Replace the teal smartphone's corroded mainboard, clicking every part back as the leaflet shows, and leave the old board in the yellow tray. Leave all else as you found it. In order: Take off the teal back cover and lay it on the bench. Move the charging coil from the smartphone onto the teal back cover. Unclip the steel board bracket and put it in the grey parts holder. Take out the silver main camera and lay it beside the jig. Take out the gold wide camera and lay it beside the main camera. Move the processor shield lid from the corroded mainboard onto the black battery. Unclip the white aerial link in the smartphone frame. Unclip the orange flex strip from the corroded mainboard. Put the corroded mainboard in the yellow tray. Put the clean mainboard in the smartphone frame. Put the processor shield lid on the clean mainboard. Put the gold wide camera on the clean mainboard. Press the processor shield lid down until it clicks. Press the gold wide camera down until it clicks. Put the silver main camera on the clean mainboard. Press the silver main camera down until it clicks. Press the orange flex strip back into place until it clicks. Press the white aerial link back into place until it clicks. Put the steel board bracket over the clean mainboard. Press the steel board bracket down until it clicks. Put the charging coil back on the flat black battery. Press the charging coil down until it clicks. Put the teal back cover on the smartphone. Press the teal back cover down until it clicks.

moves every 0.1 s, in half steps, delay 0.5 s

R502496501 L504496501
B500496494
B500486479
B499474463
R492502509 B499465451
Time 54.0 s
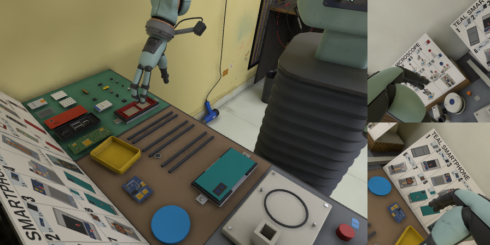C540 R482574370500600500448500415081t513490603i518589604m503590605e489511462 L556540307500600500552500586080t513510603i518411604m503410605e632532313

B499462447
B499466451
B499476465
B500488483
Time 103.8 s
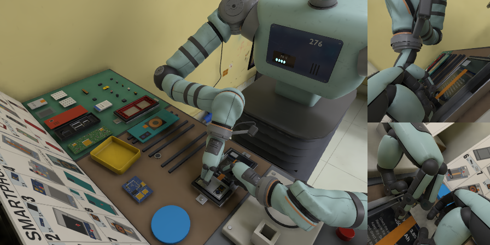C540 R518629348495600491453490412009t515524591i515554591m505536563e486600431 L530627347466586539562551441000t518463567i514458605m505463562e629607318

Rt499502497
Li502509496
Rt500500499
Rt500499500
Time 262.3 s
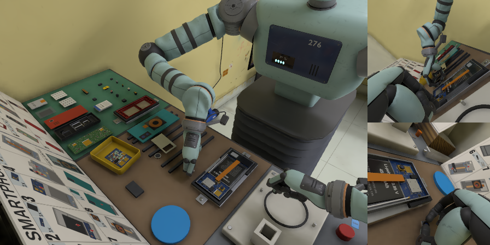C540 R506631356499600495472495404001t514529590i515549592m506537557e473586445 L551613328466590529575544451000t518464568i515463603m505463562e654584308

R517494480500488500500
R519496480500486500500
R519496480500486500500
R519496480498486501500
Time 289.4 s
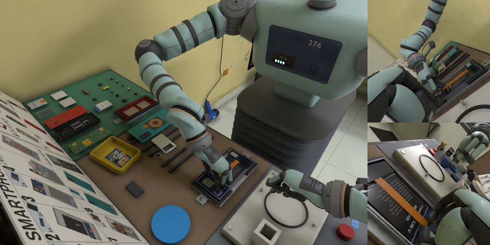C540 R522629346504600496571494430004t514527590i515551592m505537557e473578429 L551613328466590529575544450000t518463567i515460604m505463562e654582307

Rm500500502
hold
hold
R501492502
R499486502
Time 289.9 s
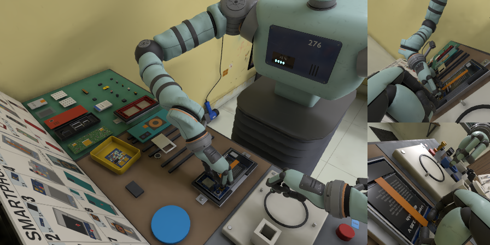C540 R522629346504600496571494430007t514526590i515554592m505536561e473578429 L551613328466590529575544450000t518463567i515460604m505463562e654582307

R496478507
R491472513
R488468516501500502500
R487468514
R492478509
hold
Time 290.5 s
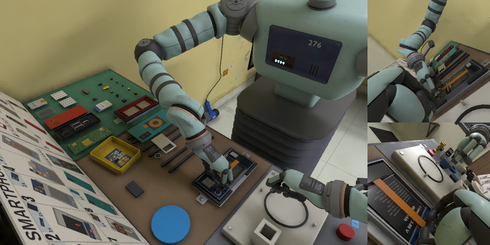C540 R522627346504600496571494429007t514526590i515554592m505536562e473577429 L551613328466590529575544450000t518463567i515460604m505463562e654582307

hold
hold
R488496516500512500500
R477496528500526500500e488484537
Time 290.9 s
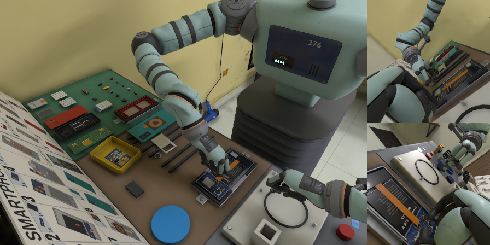C540 R520621348503600496571495429007t514526590i515554592m505536562e471573432 L551613328466590529575544450000t518463567i515460604m505463562e654582307

R469496536500532500500
R465496539500534500500 L499498504
R465498539500536500500 L490502515500496500500
R465496537500536500500 L480504531500494500500
R465496537500536500500 L466510549498490499500
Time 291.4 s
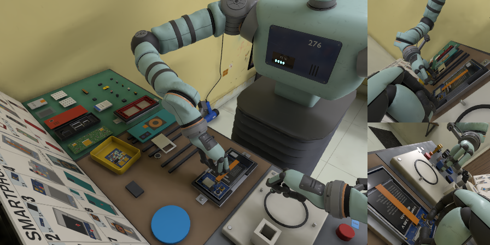C540 R518621349503600496568495427007t514526590i515554592m505536562e470572434 L551613328466590529575544450000t518463567i515460604m505463562e654582307

R467498539500536500500 L454516565497488497500
R469500538500534500500 L447518576499486496500
R473502535500534500500 L446518580499486498500
R478502533500536500500 L450516573498486499500
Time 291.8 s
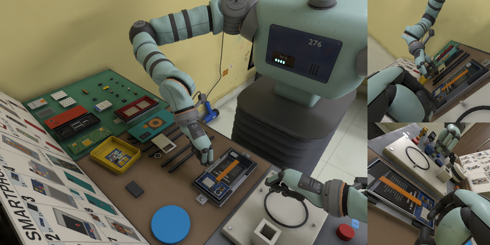C540 R511621357502600495547495412007t514526590i515554592m505536562e467569445 L550613329466590528575544451000t518463567i515460604m505463562e653582307

R480502533498536501500 L461516559498488499500
R480504533498534501500 L477522536498492501500
R482506532498534501500 L492526515
R482506532499536502500 L501522504
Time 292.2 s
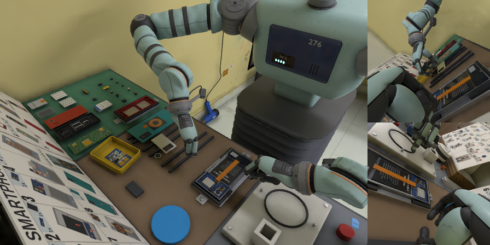C540 R503621365501600494521494402007t514526590i515554592m505536562e466567457 L540617342466591525580542457000t518463567i515460604m505463562e644585305

R480506533501536502500 L502514501
R480506533500536500500 L504508499
R482506532498536501500 L504508499i500499500
R482506530498534501500 L504510499i500499500
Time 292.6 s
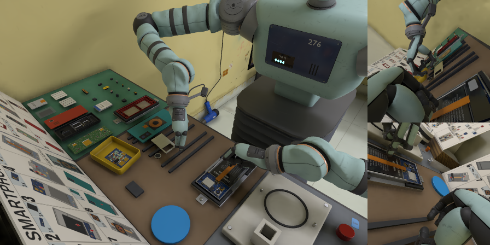C540 R497622373499600493491493401007t514526590i515554592m505536562e468569467 L531623355465591521584540464000t518463567i515460604m505463562e634596310

R482506526498530501500 L506514498i500501500e504510505
R490502515501518502500 L506518498i500498501
R497498505 L504520499i500503499
R500498500 Li501503499
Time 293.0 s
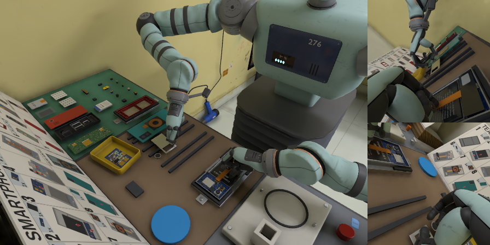C540 R493624380497600493464492407007t514526590i515554592m505536562e470571472 L532626355464591521584541464000t518463567i514459605m505463562e634597311

Li501504499
Li501507498
hold
L498516501
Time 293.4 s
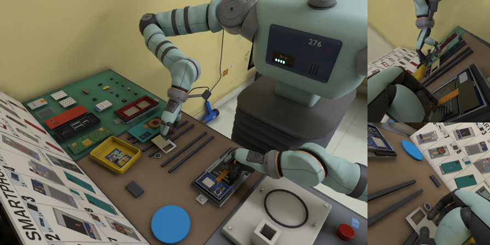C540 R490625385495600492448491415007t514526590i515554592m505536562e470572474 L533626354464591521583542464000t518463567i514456606m505463562e636598311

L498512501i501507498
L498510501i501507498
L498506501i501507497
L498504501i501507498
L498502501i501507497
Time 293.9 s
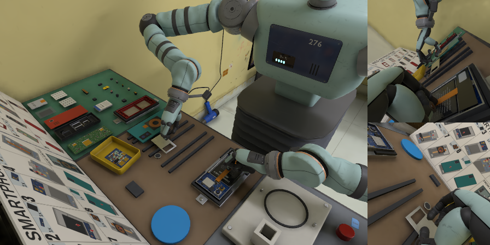C540 R490625385495600493448491415007t514526590i515554592m505536562e470572474 L533627354463591521583542464000t518463567i514456606m505463562e636598311

L500500500i501507497
L500496500i501507497
L500494500
L502492501i501505498
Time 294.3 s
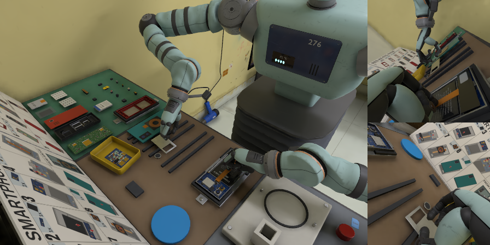C540 R490625385495600493448491415007t514526590i515554592m505536562e470572474 L532626355464591521583541464000t518463567i514458605m505463562e635598311

L502484501i500500501
L502478501i499496502
L501476502
L501476502
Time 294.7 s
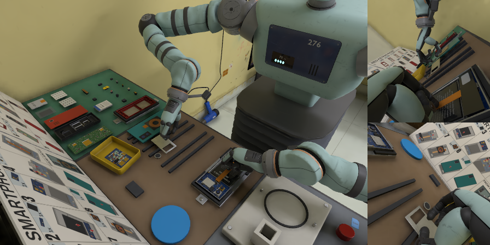C540 R490625385495600493448491415007t514526590i515554592m505536562e470572474 L531626355465591521584541464000t518463567i515464603m505463562e634598311

Li500498501
L502494501
hold
Li500499500
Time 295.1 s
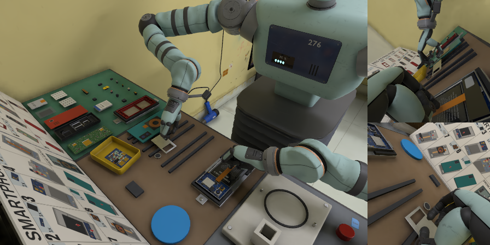C540 R490625385495600493448491415007t514526590i515554592m505536562e470572474 L531623355465591520584540464000t518463568i515463603m505463562e633596310

hold
hold
hold
R504498499 Li499499501
hold
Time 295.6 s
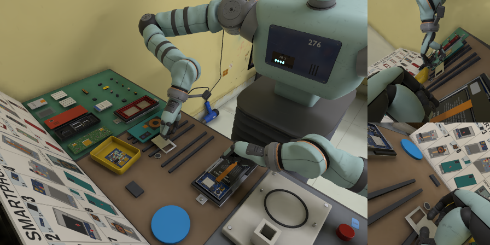C540 R490625385495600493448491415007t514526590i515554592m505536562e470572474 L531620355465591520584541464000t518463567i515461604m505463562e633595309

hold
Li500498501
hold
L497498505500508500500
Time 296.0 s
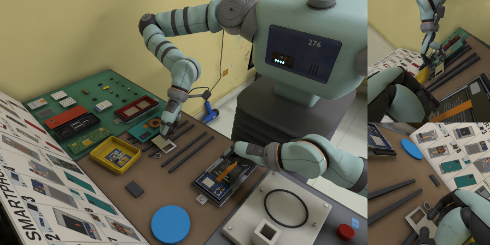C540 R490625385495600493448491415007t514526590i515554592m505536562e470572474 L531620355465591520584541464000t518463568i515462604m505463562e633595309

L487500514500522500500
L480500518500532500500
L479502521500536500500
L483506520502534499500
L488512516502526499500
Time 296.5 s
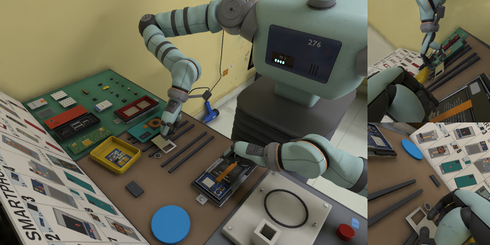C540 R490625385495600493448491415007t514526590i515554592m505536562e470572474 L531620355465591520584541464000t518463567i515460605m505463562e633595309

L493514510500516500500
L499512504
L502510499
L502506501
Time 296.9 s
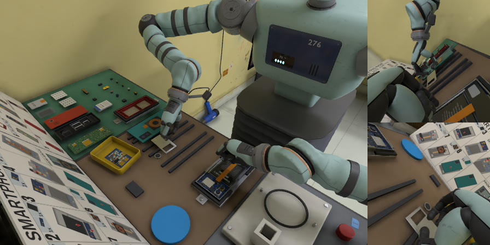C540 R490626384495600493448491415007t514526590i515554592m505536562e470572474 L527622359471591529573540444000t518463567i515460605m505463562e622590306

L502502501
hold
hold
L502498501
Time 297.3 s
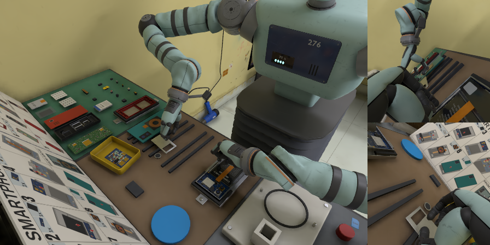C540 R490625385495600493448491415007t514526590i515554592m505536562e470572474 L525625361474591532566540437000t518463567i515460605m505463562e619591307

L504494499
L504496499
L506498498
L504500499
L502502499
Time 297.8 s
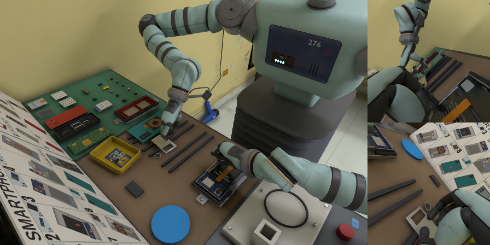C540 R490626385495600493448491415007t514526590i515554592m505536562e470572474 L526626361474591532567541437000t518463567i515459605m505463562e620592307

hold
hold
hold
hold
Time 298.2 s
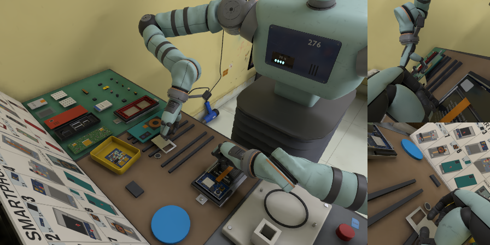C540 R490626385495600493448491415007t514526590i515554592m505536562e470572474 L526626360474591532567540437000t518463567i515459605m505463562e620592307

hold
hold
L499498498i499501500
hold
